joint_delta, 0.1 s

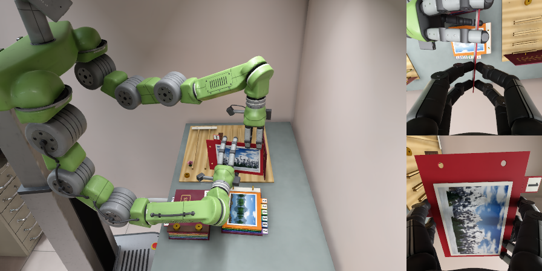R joints 13 -6 37 71 121 -102 -49, 559 -56 245, 33 94 0, -4 1 100, 126, tips 18 -77 144, 18 76 145, -18 76 145, -18 -77 145. L joints -26 66 24 24 122 148 39, 634 -86 315, -1 -4 -100, 30 95 -4, 0, tips 18 8 146, 18 -7 147, -18 -8 147, -18 7 147. Torso joints 686. Base. Camera 465 -847 904, 0 82 -57, 100 -5 -7

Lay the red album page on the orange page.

R500500500500499500500495t500512504i500479506m500478506r500524507 L500499502499499502500503t500502500i500498499m500498499r500502499 B500500500
